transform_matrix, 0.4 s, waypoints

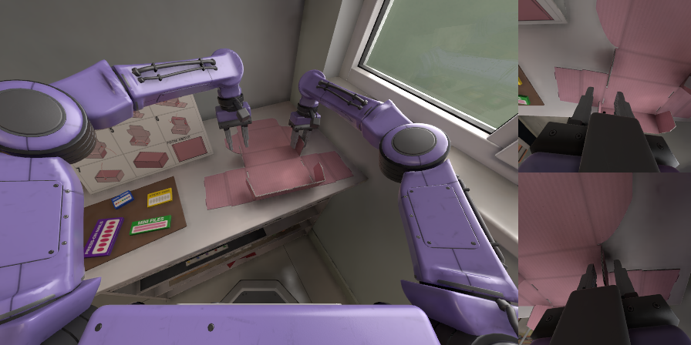R 634 -153 37, -16 6 -98, 26 -96 -10, 34. L 549 68 115, -15 -6 -99, 26 -97 2, 40. Base. Head 0 52. Camera 127 1 498, 62 0 -78, 0 -100 0
right matrix: 0.952 0.260 -0.163 0.634 0.273 -0.960 0.059 -0.153 -0.141 -0.101 -0.985 0.037; gripper: 0.034
left matrix: 0.953 0.260 -0.153 0.549 0.253 -0.965 -0.062 0.068 -0.164 0.021 -0.986 0.115; gripper: 0.040
base: 0.000 0.000 0.000
head: 0.000 0.901

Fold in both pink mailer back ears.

right matrix: 0.952 0.259 -0.161 0.633 0.270 -0.961 0.052 -0.153 -0.141 -0.093 -0.986 0.038; gripper: 0.018
left matrix: 0.946 0.255 -0.198 0.543 0.248 -0.967 -0.059 0.068 -0.207 0.007 -0.978 0.121
